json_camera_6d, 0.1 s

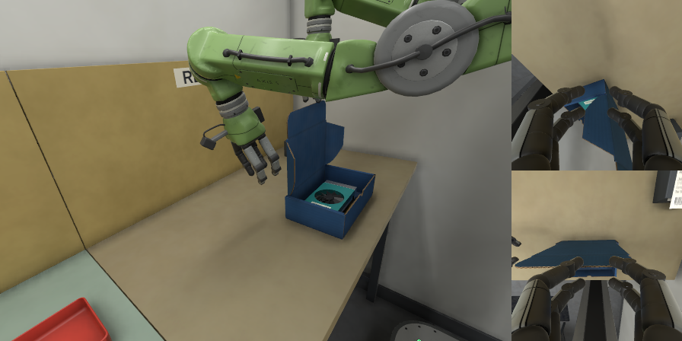R 167 -206 670, 6 91 41, 61 -36 70, 36, tips 18 -26 147, 18 26 146, -18 26 146, -18 -26 147. L 14 0 555, 36 77 52, -45 -34 83, 34, tips 19 25 147, 18 -25 146, -18 -26 146, -18 25 147. Base. Camera 1207, -7 -91 -41
{"right": {"position": [0.167, -0.206, 0.670], "rotation": [-0.787, -0.209, 0.581, 0.614, -0.362, 0.702], "gripper": 0.036, "thumb": [0.018, -0.026, 0.147], "index": [0.018, 0.026, 0.146], "middle": [-0.018, 0.026, 0.146], "ring": [-0.018, -0.026, 0.147]}, "left": {"position": [0.014, 0.000, 0.555], "rotation": [-0.818, 0.530, -0.222, -0.447, -0.344, 0.825], "gripper": 0.034, "thumb": [0.019, 0.025, 0.147], "index": [0.018, -0.025, 0.146], "middle": [-0.018, -0.026, 0.146], "ring": [-0.018, 0.025, 0.147]}, "base": [0.000, 0.000, 0.000]}

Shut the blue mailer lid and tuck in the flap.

{"right": {"position": [0.167, -0.204, 0.673], "rotation": [-0.786, -0.200, 0.585, 0.614, -0.362, 0.701], "gripper": 0.036, "thumb": [0.018, -0.026, 0.147], "index": [0.018, 0.026, 0.146], "middle": [-0.018, 0.026, 0.146], "ring": [-0.018, -0.026, 0.147]}, "left": {"position": [0.014, -0.001, 0.556], "rotation": [-0.818, 0.531, -0.222, -0.448, -0.344, 0.825], "gripper": 0.034, "thumb": [0.019, 0.025, 0.147], "index": [0.018, -0.025, 0.146], "middle": [-0.018, -0.026, 0.146], "ring": [-0.018, 0.025, 0.147]}, "base": [0.000, 0.000, 0.000]}
